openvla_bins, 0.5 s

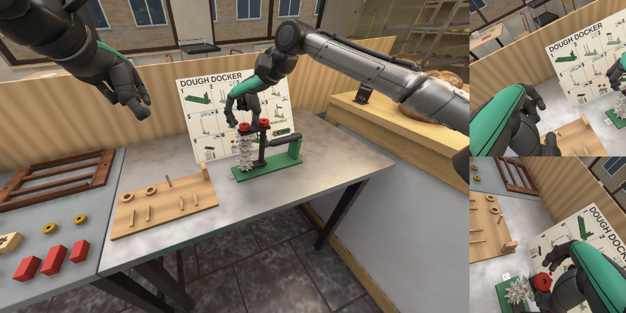R 22 -90 469, 4 77 64, -86 -30 42, 42, tips 15 18 124, 24 75 125, 6 75 125, -10 40 66, -21 39 59. L -170 -90 338, 29 67 68, 35 59 -73, 25, tips 16 -19 106, 16 -75 108, 7 -44 74, -10 -40 66, -21 -40 59. Base. Head 10 24. Camera 419, -5 -77 -64

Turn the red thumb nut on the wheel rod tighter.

128 128 128 127 103 108 113 128 128 128 128 128 128 128 128 128 128 128 128 128 128 128 128 128 128 128 128 128 66 128 128 128 128 128 128 128 128 128 128 128 128 128 128 128 128 128 128 128 128
